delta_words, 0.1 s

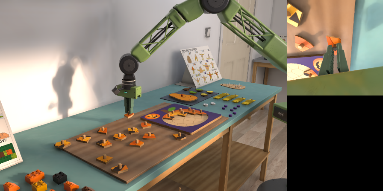R -69 450 1250, 0 100 0, -85 0 52, 11. Base. Camera 497, 0 28 96, 100 0 0

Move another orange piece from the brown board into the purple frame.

R right 25 up 12 away 3 ccw 1 close 3 B500500500
